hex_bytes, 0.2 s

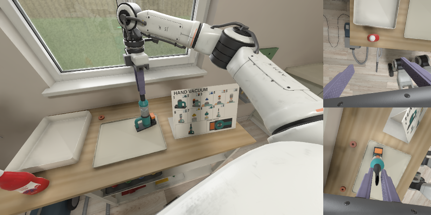R -93 279 417, -1 100 0, 46 0 -89, 21. L -455 200 42, 0 100 0, 88 0 48, 128. Base. Head -28 43. Camera 1210, 0 68 73, 100 0 0

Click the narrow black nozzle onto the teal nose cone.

804802758800800800877800800800800800800000800800800800800
